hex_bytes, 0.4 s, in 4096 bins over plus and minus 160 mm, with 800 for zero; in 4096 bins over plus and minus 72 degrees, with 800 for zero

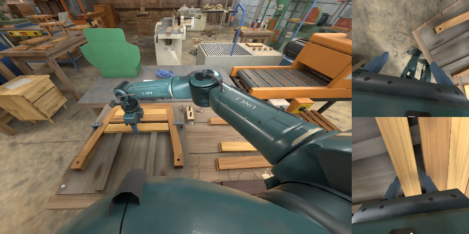R -193 462 377, 0 100 -1, -3 1 100, 54. L -405 231 18, 0 100 1, 68 0 73, 110. Base. Head -17 46. Camera 500, 0 72 69, 100 0 0

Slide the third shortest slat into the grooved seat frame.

81080177F80080080082E800800800800800800000800800800800800
